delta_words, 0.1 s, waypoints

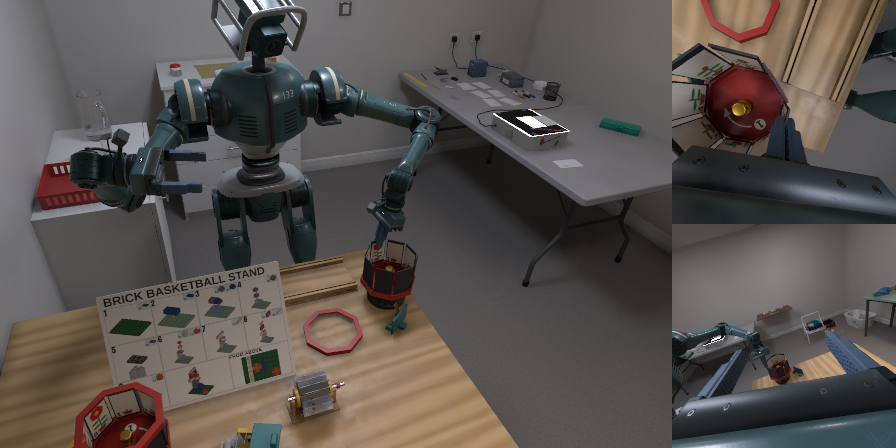R -266 475 856, 99 7 16, 15 5 -99, 110. L 158 867 1153, -21 97 -10, -45 -1 89, 2. Base. Camera 1789, 2 57 82, 100 -3 0

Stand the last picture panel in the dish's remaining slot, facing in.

R away 1 L down 7 tipaway 0 close 2 B500500500
